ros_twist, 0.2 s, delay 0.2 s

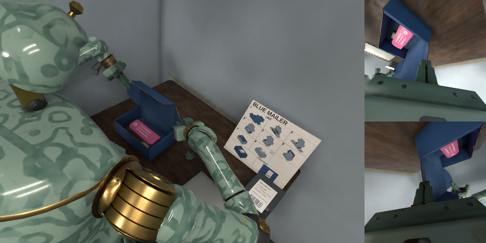R 513 -85 893, 53 69 -49, -78 62 2, 2. L 578 228 909, 17 -60 -78, 95 30 -3, 2. Base. Camera -45 -363 1532, 64 31 -71, 50 -86 8

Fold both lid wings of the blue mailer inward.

right_twist: {linear: {x: -0.029, y: 0.075, z: 0.007}, angular: {x: -0.07, y: -0.01, z: -1.48}}
right_gripper: {position: 0.000}
left_twist: {linear: {x: -0.058, y: -0.058, z: -0.001}, angular: {x: 0.06, y: -0.01, z: 1.45}}
left_gripper: {position: 0.000}
cmd_vel: {linear: {x: 0.000, y: 0.000}, angular: {z: 0.00}}
